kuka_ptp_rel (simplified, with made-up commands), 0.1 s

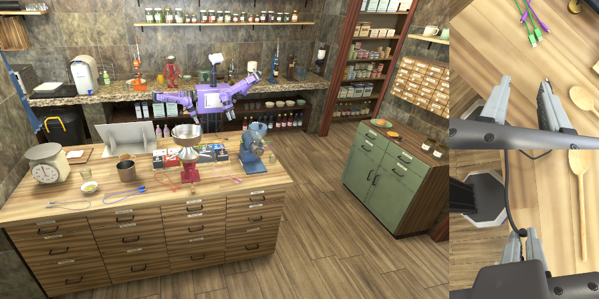R joints 129 77 63 129 91 92 108, 379 -205 153, -2 37 -93, 100 7 0, 10. L joints 141 25 62 125 -48 -96 -29, 415 100 178, 39 28 -88, 57 -82 -1, 38. Torso joints 760. Base. Camera 2397 -405 1128, -83 19 -53, 21 98 1

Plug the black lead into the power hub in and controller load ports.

R: PTP_REL {A1 -0.02, A2 -0.06, A3 0.00, A4 -0.04, A5 0.02, A6 -0.03, A7 0.01}
R: GRIP(0.0)
L: PTP_REL {A1 -0.01, A2 -0.94, A3 -1.55, A4 -0.98, A5 0.22, A6 0.02, A7 2.02}
